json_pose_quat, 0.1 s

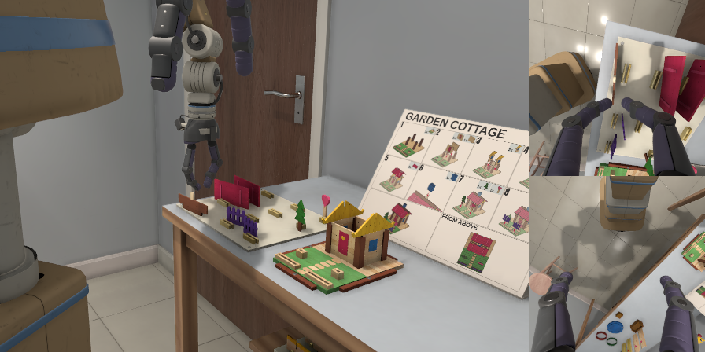R 345 -50 386, 0 0 -100, 0 100 0, 126, tips 0 -74 146, 0 74 147. L 29 562 76, 0 0 -100, 35 94 0, 13, tips 0 15 146, 0 -15 146. Base. Camera 536 -445 417, -32 91 -28, 94 34 3
{"right": {"position": [0.345, -0.050, 0.386], "rotation": [0.001, 0.000, -1.000, 0.001], "gripper": 0.126, "thumb": [0.000, -0.074, 0.146], "index": [0.000, 0.074, 0.147]}, "left": {"position": [0.029, 0.562, 0.076], "rotation": [0.001, 0.180, 0.984, -0.002], "gripper": 0.013, "thumb": [0.000, 0.015, 0.146], "index": [0.000, -0.015, 0.146]}, "base": [0.000, 0.000, 0.000]}

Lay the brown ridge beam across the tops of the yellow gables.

{"left": {"position": [0.004, 0.567, 0.072], "rotation": [0.000, 0.229, 0.973, 0.002], "gripper": 0.012, "thumb": [0.000, 0.014, 0.146]}}
